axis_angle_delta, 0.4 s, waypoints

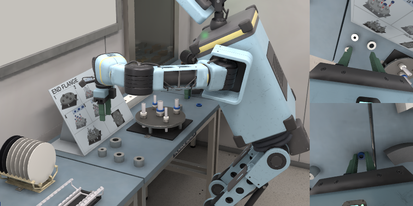R 316 -417 14, 0 1 -100, -17 -99 -1, 22. L 518 258 165, 0 0 -100, -1 -100 0, 53. Base. Camera -121 1867 908, 24 -90 -37, -97 -26 -1

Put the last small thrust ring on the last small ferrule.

right position: 0.0 0.4 1.4; rotation: 0.94 0.33 0.03 0.2; gripper: 1.6
base: 0.0 0.0 0.0
